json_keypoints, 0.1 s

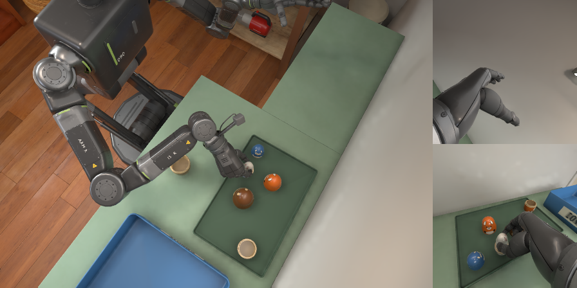R 595 -127 88, 39 37 -85, 69 -72 0, 11, tips 17 30 124, 16 65 125, 7 45 62, -10 42 56, -22 42 51. L 543 211 409, 79 -59 17, -53 -80 -28, 96, tips 15 12 123, 21 -106 124, 4 -106 125, -13 -107 122, -28 -104 102. Base. Camera 620 -380 986, -16 28 -95, 87 49 0
{"right": {"points": [548.5, -171.6, 189.0, 584.1, -116.4, 87.5, 605.3, -138.4, 87.5], "thumb": [16.5, 29.6, 124.0], "index": [16.1, 65.1, 125.0], "middle": [6.8, 45.3, 62.5], "ring": [-9.9, 42.3, 55.9], "little": [-21.7, 41.6, 50.6]}, "left": {"points": [448.2, 280.9, 388.5, 512.6, 164.2, 392.5, 574.0, 256.9, 425.5], "thumb": [15.0, 12.0, 123.1], "index": [21.1, -105.7, 124.2], "middle": [4.0, -106.2, 125.3], "ring": [-12.6, -106.9, 121.5], "little": [-28.1, -104.4, 102.2]}, "base": [0.0, 0.0, 0.000]}

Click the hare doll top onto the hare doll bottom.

{"right": {"points": [548.6, -172.1, 171.8, 587.8, -120.6, 70.3, 601.7, -135.0, 70.3], "thumb": [18.3, 48.6, 118.0], "index": [18.4, 46.9, 118.3], "middle": [6.8, 44.5, 63.0], "ring": [-10.4, 41.8, 56.6], "little": [-21.4, 41.6, 50.6]}, "left": {"points": [448.6, 281.0, 388.2, 513.0, 164.4, 392.2, 574.4, 257.1, 425.2]}, "base": [-0.1, 0.2, 0.000]}
